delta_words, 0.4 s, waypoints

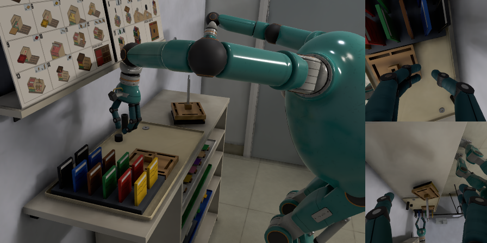R 116 437 1672, -17 82 -54, 95 -1 -30, 126, tips 0 -75 146, 12 74 147, -12 74 147. L -175 484 1058, -16 99 -3, -82 -11 56, 20, tips 0 19 146, 12 -18 147, -12 -18 147. Base. Camera 611, 1 40 92, 100 -3 0

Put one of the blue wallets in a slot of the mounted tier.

R right 0 tipaway 0 L left 68 down 14 near 95 tipaway 8 ccw 15 tipleft 2 open 1t500500500i500500500m500500500 B500500500
